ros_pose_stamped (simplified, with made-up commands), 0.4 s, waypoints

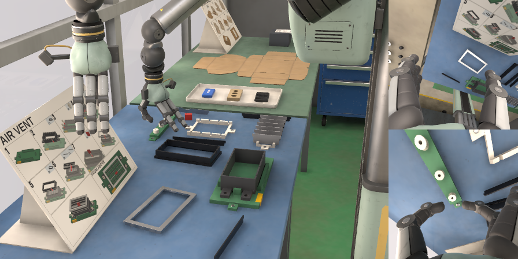R 594 -233 45, 0 1 -100, -93 36 0, 31, tips 0 -25 129, 23 103 129, 0 23 130, -23 102 129. L 479 391 325, -1 1 -100, 34 -94 -1, 126, tips 0 76 145, 23 -74 147, 0 -74 147, -23 -74 147. Base. Camera 21 1254 679, 26 -89 -38, -96 -28 -2
right_pose: {position: {x: 0.5938, y: -0.2327, z: 0.0453}, orientation: {x: -0.566, y: 0.824, z: 0.003, w: 0.001}}
right_gripper: {position: 0.0306}
right_thumb: {thumb_x: 0.0000, thumb_y: -0.0250, thumb_z: 0.1290}
right_index: {index_x: 0.0230, index_y: 0.1029, index_z: 0.1289}
right_middle: {middle_x: 0.0000, middle_y: 0.0233, middle_z: 0.1304}
right_ring: {ring_x: -0.0230, ring_y: 0.1024, ring_z: 0.1293}
left_pose: {position: {x: 0.4789, y: 0.3912, z: 0.3248}, orientation: {x: -0.985, y: -0.171, z: 0.003, w: 0.003}}
left_gripper: {position: 0.1261}
left_thumb: {thumb_x: 0.0000, thumb_y: 0.0757, thumb_z: 0.1449}
left_index: {index_x: 0.0230, index_y: -0.0741, index_z: 0.1465}
left_middle: {middle_x: 0.0000, middle_y: -0.0741, middle_z: 0.1465}
left_ring: {ring_x: -0.0230, ring_y: -0.0741, ring_z: 0.1465}
base: {forward: 0.0000, left: 0.0000, turn_left: 0.000}

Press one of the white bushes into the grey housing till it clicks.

right_pose: {position: {x: 0.5947, y: -0.2322, z: 0.0335}, orientation: {x: -0.566, y: 0.824, z: 0.002, w: 0.002}}
right_gripper: {position: 0.0302}
right_thumb: {thumb_x: 0.0000, thumb_y: -0.0247, thumb_z: 0.1290}
right_index: {index_x: 0.0230, index_y: 0.1019, index_z: 0.1291}
right_middle: {middle_x: 0.0000, middle_y: 0.0232, middle_z: 0.1305}
right_ring: {ring_x: -0.0230, ring_y: 0.1028, ring_z: 0.1295}
left_pose: {position: {x: 0.4789, y: 0.3912, z: 0.3248}, orientation: {x: -0.985, y: -0.171, z: 0.003, w: 0.004}}
